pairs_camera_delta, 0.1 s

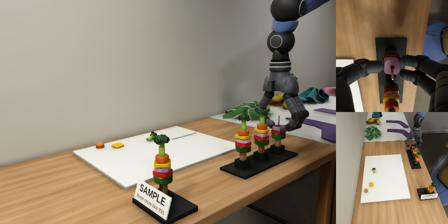R 342 52 932, 5 98 20, 57 13 -81, 31, tips 0 -28 158, 15 25 160, -15 25 160. Camera 349, -4 -98 -21

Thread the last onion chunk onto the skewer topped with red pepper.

position x=+0 y=+0 z=+0 grip=+9 thumb thumb_x=+0 thumb_y=-4 thumb_z=+0 index index_x=+0 index_y=+5 index_z=+0 middle middle_x=+0 middle_y=+4 middle_z=+0
